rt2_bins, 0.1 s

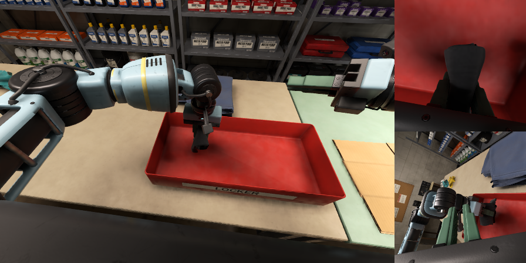R 487 -164 1136, 44 85 -29, 46 -48 -75, 11. L 508 36 899, 0 3 -100, 0 100 3, 29. Base. Head 7 52. Camera 178 9 1331, 62 8 -78, 12 -99 0

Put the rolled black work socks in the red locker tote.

0 128 128 128 128 128 128 231 127 132 124 134 128 128 189 128 128 128 128 128
